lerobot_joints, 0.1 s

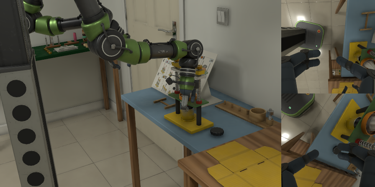R joints -15 12 71 -13 -101 -42, 508 -100 166, 13 27 -95, 54 79 30, 40, tips 0 -29 130, 12 28 130, -12 28 131. L joints -27 -34 130 -24 -64 -141, 302 155 282, 0 0 -100, 99 13 0, 34, tips 0 27 130, 12 -25 131, -12 -25 131. Torso joints 837. Base. Camera 59 -1288 732, 20 91 -37, 97 -24 -7
{"right_j1.pos": -14.8, "right_j2.pos": 12.1, "right_j3.pos": 70.7, "right_j4.pos": -13.1, "right_j5.pos": -101.3, "right_j6.pos": -42.4, "right_grip.pos": 32, "right_thumb_x.pos": 0.0, "right_thumb_y.pos": -28.9, "right_thumb_z.pos": 129.6, "right_index_x.pos": 11.5, "right_index_y.pos": 28.3, "right_index_z.pos": 130.5, "right_middle_x.pos": -11.5, "right_middle_y.pos": 28.1, "right_middle_z.pos": 131.0, "left_j1.pos": -26.8, "left_j2.pos": -33.6, "left_j3.pos": 129.9, "left_j4.pos": -24.0, "left_j5.pos": -63.6, "left_j6.pos": -141.4, "left_grip.pos": 27, "left_thumb_x.pos": 0.0, "left_thumb_y.pos": 26.5, "left_thumb_z.pos": 129.6, "left_index_x.pos": 11.5, "left_index_y.pos": -24.7, "left_index_z.pos": 130.7, "left_middle_x.pos": -11.5, "left_middle_y.pos": -25.0, "left_middle_z.pos": 130.5, "t1.pos": 837.3, "forward.pos": 0.0, "left.pos": 0.0, "turn_left.pos": 0.0}

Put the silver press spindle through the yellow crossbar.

{"right_j1.pos": -11.7, "right_j2.pos": 12.6, "right_j3.pos": 68.6, "right_j4.pos": -22.9, "right_j5.pos": -93.4, "right_j6.pos": -64.6, "right_grip.pos": 32, "right_thumb_x.pos": 0.0, "right_thumb_y.pos": -29.4, "right_thumb_z.pos": 129.6, "right_index_x.pos": 11.5, "right_index_y.pos": 28.5, "right_index_z.pos": 130.9, "right_middle_x.pos": -11.5, "right_middle_y.pos": 28.7, "right_middle_z.pos": 130.2, "left_j1.pos": -26.8, "left_j2.pos": -33.6, "left_j3.pos": 129.9, "left_j4.pos": -24.0, "left_j5.pos": -63.6, "left_j6.pos": -141.4, "left_grip.pos": 27, "left_thumb_x.pos": 0.0, "left_thumb_y.pos": 26.5, "left_thumb_z.pos": 129.7, "left_index_x.pos": 11.5, "left_index_y.pos": -24.6, "left_index_z.pos": 130.1, "left_middle_x.pos": -11.5, "left_middle_y.pos": -24.8, "left_middle_z.pos": 130.5, "t1.pos": 837.3, "forward.pos": 0.0, "left.pos": -0.1, "turn_left.pos": 0.0}
